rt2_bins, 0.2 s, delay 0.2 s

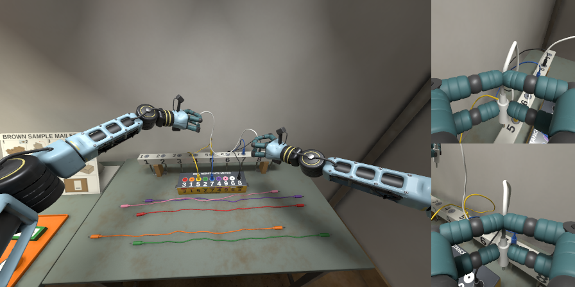R 624 -180 1050, 80 57 -18, 58 -82 1, 0, tips 19 -5 108, 19 6 108, -19 11 107, -19 -11 107. L 704 38 1109, 50 -81 -32, -85 -52 -1, 0, tips 19 6 107, 19 -7 107, -19 -11 107, -19 11 107. Base. Camera 142 -4 1394, 81 -3 -59, -3 -100 0

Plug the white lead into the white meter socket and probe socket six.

0 121 149 114 133 119 107 254 128 128 128 128 128 128 128 128 128 128 128 128 125 97 117 115 118 139 255 128 128 128 128 128 128 128 128 128 128 128 128 128 128 128
